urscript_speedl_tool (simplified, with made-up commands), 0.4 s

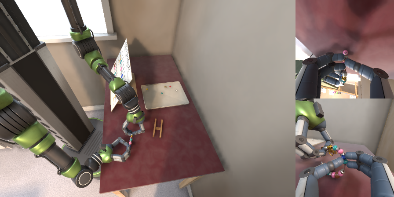R -71 674 250, 96 -4 29, 27 -19 -94, 4, tips 0 -11 129, 12 9 130, -12 11 131. L -69 687 317, -19 88 -44, 98 15 -14, 0, tips 0 8 129, 12 -9 131, -12 -5 129. Base. Camera 732, 2 77 64, 100 -2 0

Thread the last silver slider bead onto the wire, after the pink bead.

right: speedl(in_tool([0.000, 0.000, 0.000, 0.00, 0.00, 0.00]), a=5)
right: rq_move(255)
right: set_thumb([0.000, 0.000, 0.000])
right: set_index([0.000, 0.000, 0.000])
right: set_middle([0.000, 0.000, 0.000])
left: speedl(in_tool([0.000, 0.000, 0.000, 0.00, 0.00, 0.00]), a=5)
left: rq_move(255)
left: set_thumb([0.000, 0.000, 0.000])
left: set_index([0.000, 0.000, 0.000])
left: set_middle([0.000, 0.000, 0.000])
set_base([0.000, 0.000, 0.000])
